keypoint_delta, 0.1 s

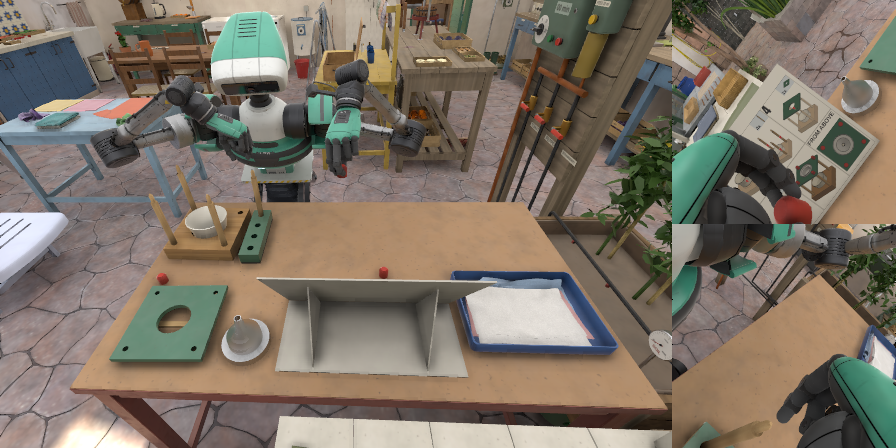R -295 424 844, -2 100 1, 99 2 16, 14, tips 15 27 124, 15 67 125, 6 43 74, -10 41 66, -21 39 60. L 0 386 685, 10 99 -14, 34 10 94, 17, tips 16 -29 124, 24 -60 125, 6 -61 125, -10 -43 56, -22 -42 51. Base. Camera 696, -2 63 77, 100 3 0

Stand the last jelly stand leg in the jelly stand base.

R521517497506500501497499499t500500500i500500500m500500500r500500500l499500500 L497488500495498483504501512t501480494i498509497m500511495r500500500l500500500 B500500500
